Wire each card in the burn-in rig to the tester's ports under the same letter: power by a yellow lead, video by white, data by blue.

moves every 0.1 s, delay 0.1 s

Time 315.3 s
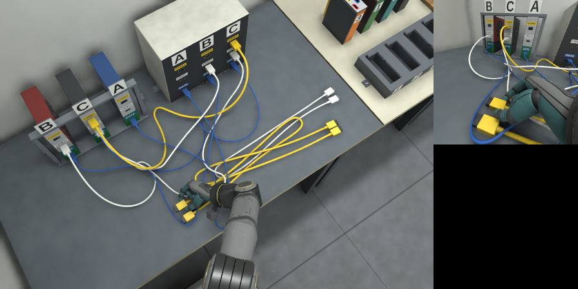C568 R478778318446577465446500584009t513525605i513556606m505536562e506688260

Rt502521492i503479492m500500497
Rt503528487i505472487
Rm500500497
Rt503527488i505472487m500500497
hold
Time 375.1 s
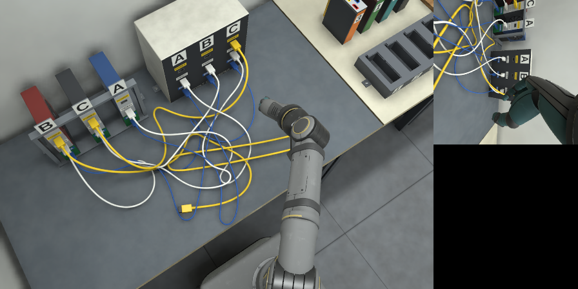C568 R540731369531578554414498551018t513518604i513560606m505536562e533685257

R535514487500524499500
R528524490500524499500
R522533492500524499500
R517541494500524499500
R514546495500524499500
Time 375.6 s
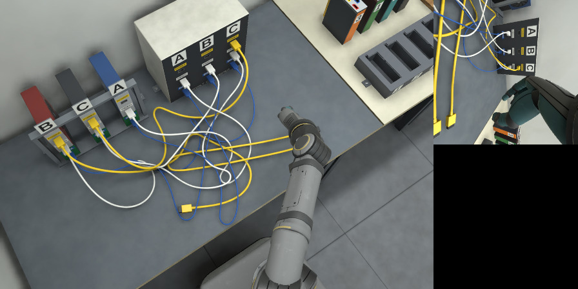C568 R554739364548578541435499576018t513518604i513560606m505536562e527687253

R513548496500524498500
R512548497499523499500
R512545497499520499500
R510540497500517500500
R508531498500512499500
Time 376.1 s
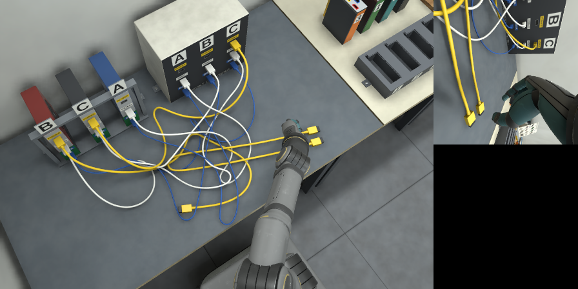C568 R559758362559577524462500593018t513518604i513560606m505536562e521688258

R505521499
R503512500500503500500
hold
hold
hold
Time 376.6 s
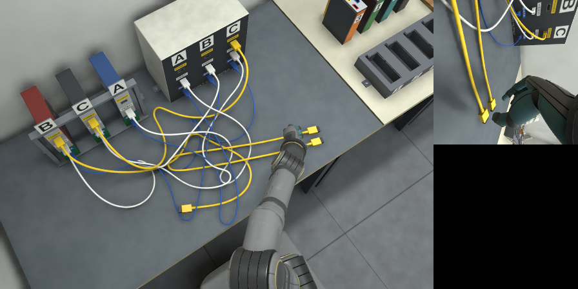C568 R561765361561577519470500596018t513518604i513560606m505536562e518689264

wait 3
R500500501
hold
hold
R504506502
R509513504500501500500
R517522506499501500500
R521528507
R521527507499501500500e544492528
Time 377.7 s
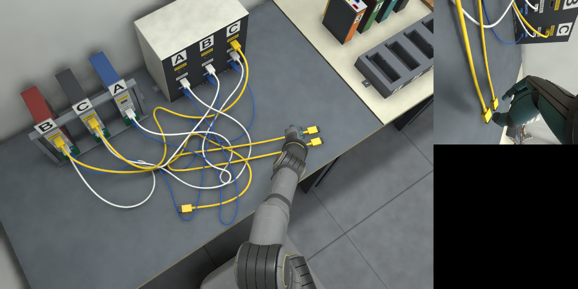C568 R563768362561577519471500596018t513518604i513560606m505536562e522687267

R519524506500501500500e541495524
R514516505e528498517
R510511504e516500512
Re507500507
hold
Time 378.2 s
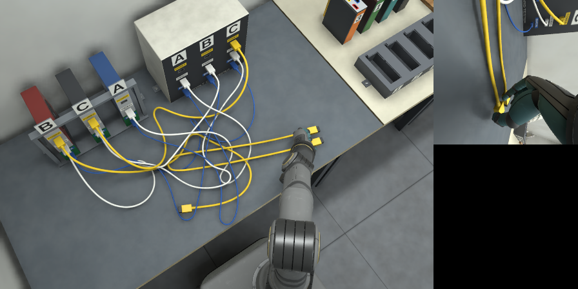C568 R570777364562577517472501596018t513518604i513560606m505536562e535685276

hold
Ri500497500
Rt500504501i500494500
hold
Ri500494500
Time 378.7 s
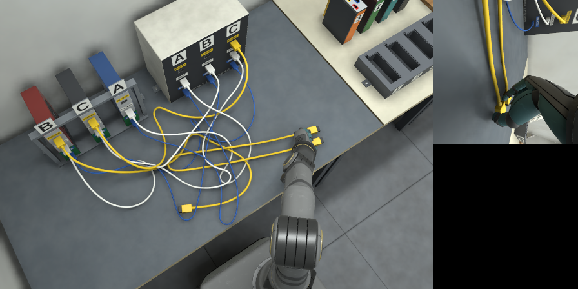C568 R571778364562577518472501596016t513519604i513558606m505536562e536685277

Rt500505500i500494500
Rt500506500i500494500
Rt500504499i500496499
Rt501514495i502485494m500500498
Rt503525490i505475488m500500497
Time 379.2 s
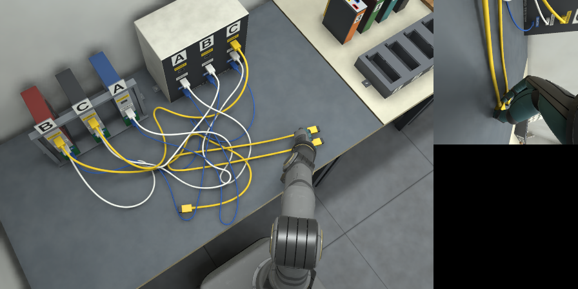C568 R571778364562577518472501596009t513523605i513553606m505536562e536685277

Rt504530487i506472485
Ri505473486m500500497
Rm500500497
hold
Rm500500497
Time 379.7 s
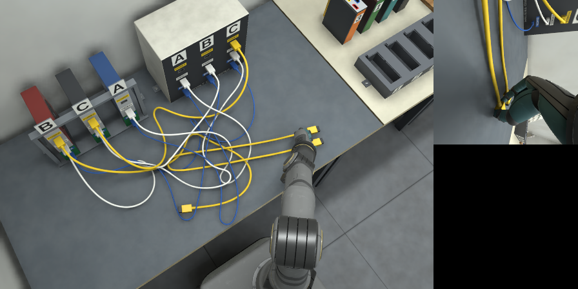C568 R571778364562577518472501596007t513524604i514551605m505537558e536685277

hold
hold
R500497500m500500498
R500494500
R498487500500499500500e496499489
R496482501500498500500m500501498e488499486
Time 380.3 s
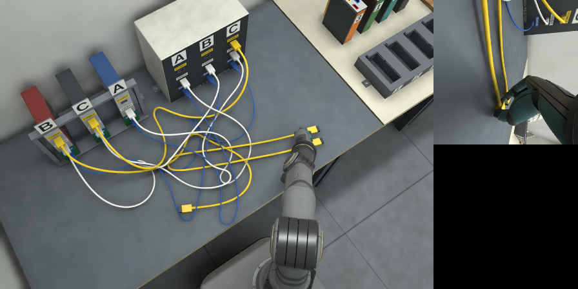C568 R571777364562577518472501596007t513524604i514551605m505537555e536685276

R494476501500497500500
R492468501500494500500
R490459500501491500500
R487451499501487500500
R484443499500483501500
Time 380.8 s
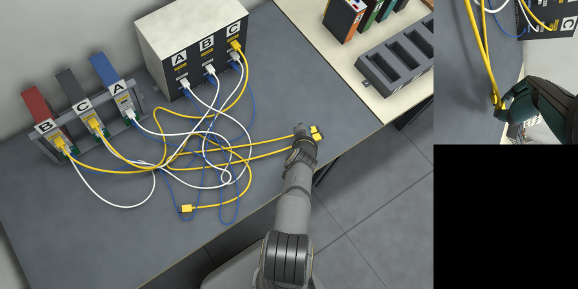C568 R569767364561577521466501594008t513524604i514551605m505538553e531685269

R482437498500479501500
R481434499500477501500
R478437499500476501500e503503474
R471445500500476501500
R462457500500476501500
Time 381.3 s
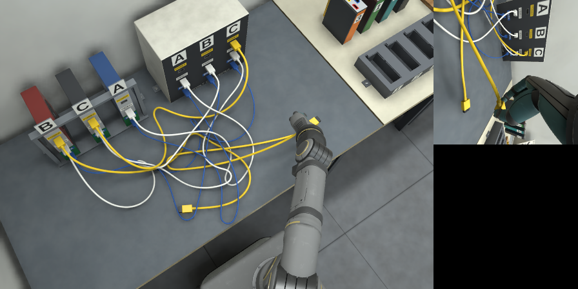C568 R561743364552577537442500582008t513524604i514551605m505538553e533685254

R451472500500475501500
R442485500499475501500
R435494501499475501500
R432498502499476501500
R430500502499476501500
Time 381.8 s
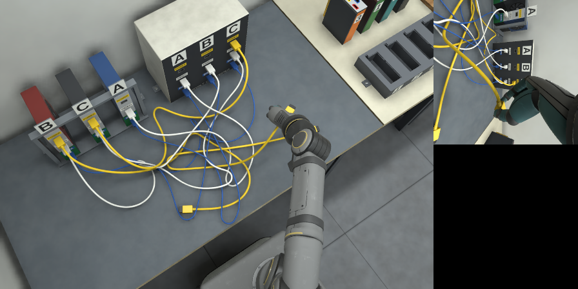C568 R541732364536578551418500558008t513524604i514551605m505538553e535686250

R430500501499475501500
R430500501499475501500
R431500502500475501500
R431500502499475501500
R431500502499476501500
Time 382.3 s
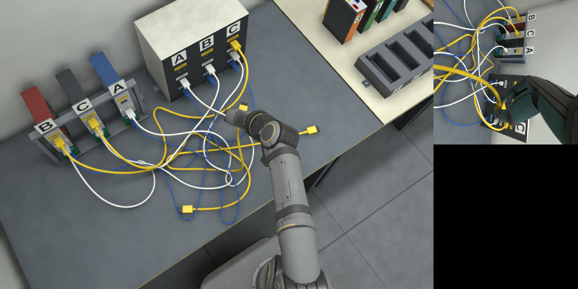C568 R513731365517579560404500527008t512524604i514551605m505538553e539685255

R430500502499476501500
R430500502499476501500
R430500502499475501500
R431500502499475501500t506529487
R431500503500475501500
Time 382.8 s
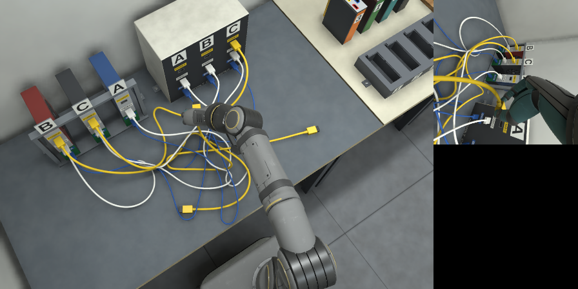C568 R484732365496580560400499494008t512524604i514551605m505538553e540684268

R432501503500476501500
R434504503500476501500e491517555
R439509503499477500500
R449517505499479500500
R459524506499483501500
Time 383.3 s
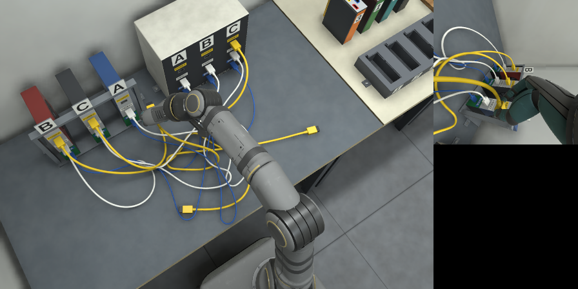C568 R457733366476580555408499461008t513524604i514551605m505538553e536689289

R471528508500488501500
R480525510500492501500
R488517510
R493510508
hold
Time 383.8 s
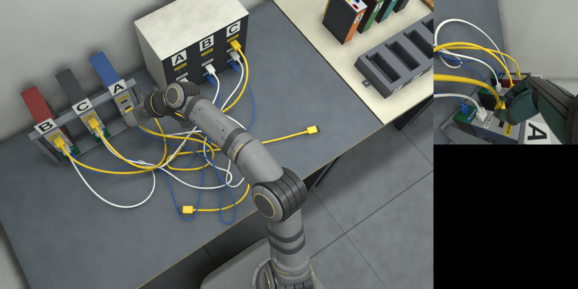C568 R444742369467580549416498446008t513524604i514551605m505538553e531697303

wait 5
R501499500
hold
hold
hold
R499499503500501500500
R498498505
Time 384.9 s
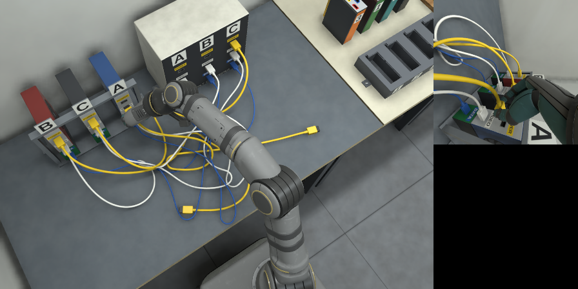C568 R443743370466580549416498445008t513524604i514551605m505538553e531698304

R497498507
R497498508501501501500
R497499507
R497499506
R498499505
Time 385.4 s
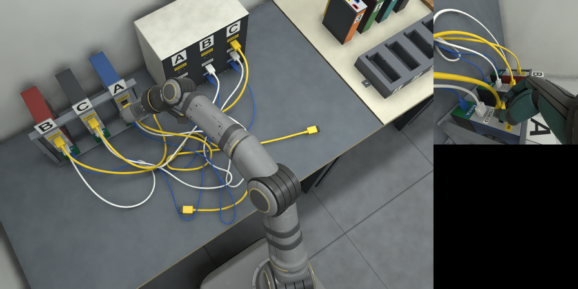C568 R442743372466580550416498446008t513524604i514551605m505538553e530700306

R498499505
R498500505
R498500505
hold
hold
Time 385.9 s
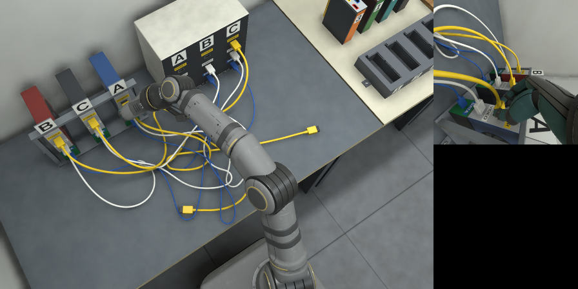C568 R441743374466580550416498446008t514524604i514551605m505538553e529701307

hold
R500501504t504532485i505469483
R499501505t505534483i506467481
R499502507t505535482i506467480
R499501508
R499501509
R499500510
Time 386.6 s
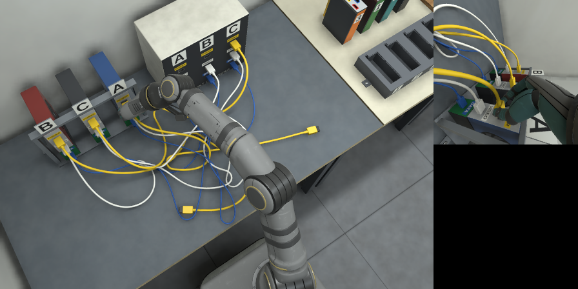C568 R441743374466580550416498446007t515525604i514551605m505538553e528702308

R499499510
hold
hold
R499503508t502534483
R499505508
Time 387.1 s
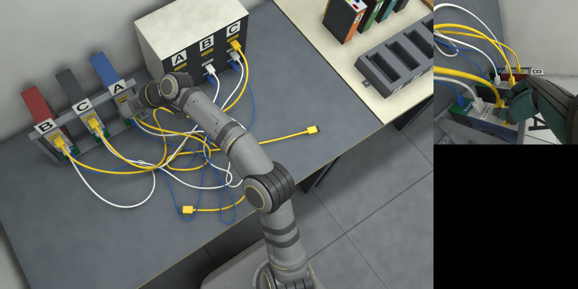C568 R441742375466580550416498446007t516525604i514551605m505538553e527703309

R498507508
R498505508
R499502508
R500499508
R500496507
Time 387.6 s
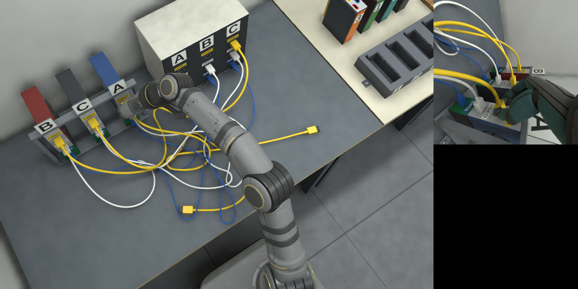C568 R440743375466580550416498446007t515525604i514551605m505538553e527703309

R500498507
R500500507
R500503506
R500505506
hold
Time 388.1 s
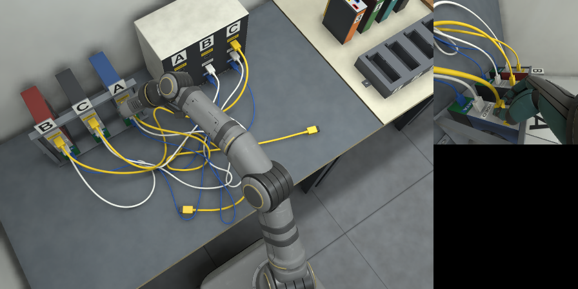C568 R440743376466580550416498446007t515525604i514551605m505538553e527704309

hold
R500502506
R501500506
hold
R501500504
R501500501
R501499498
hold
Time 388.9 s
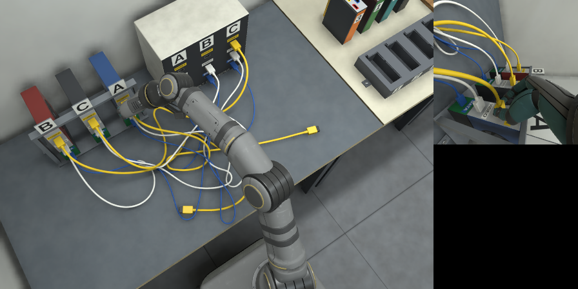C568 R440743375466580550416498446007t515525604i514552605m505538553e527703309

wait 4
Rt503527489i505473487
Rt501510497i502490497
Rt500499500i500501500
Rt500499500i500501500
Rt500499500i499502500
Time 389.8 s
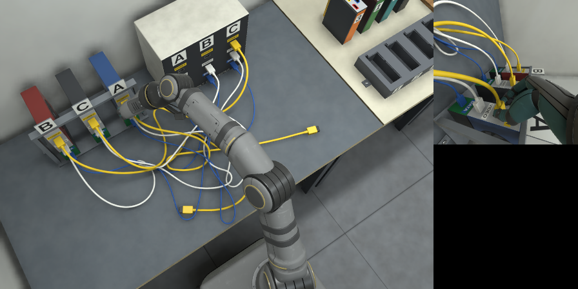C568 R440743375466580550416498447010t514523604i513553606m505538553e528702308

Rt500499500i500502500
Rt500496499i500505499m500500501
Rt500495500i500506500m500500502
Rt499496500m500498506
Rt499499500m500499507
Rm500499506
